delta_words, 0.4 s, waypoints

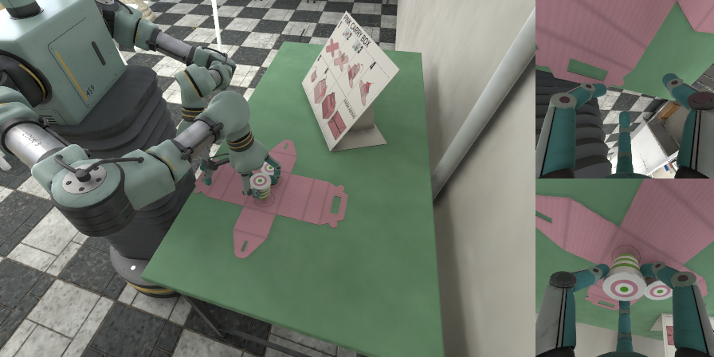R -51 565 461, 21 98 0, 32 -6 95, 51, tips 0 -33 146, 29 16 146, -30 17 146. L -237 569 518, -14 91 -40, 67 -21 -71, 73, tips 0 67 147, 33 -19 147, -25 -14 147. Base. Camera 1438, -4 76 64, 100 6 0

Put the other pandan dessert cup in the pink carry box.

R right 1 down 23 close 14t500507498i492496498m507494498 L right 1 near 1 open 4t500480500i508496500m485491500 B500500501
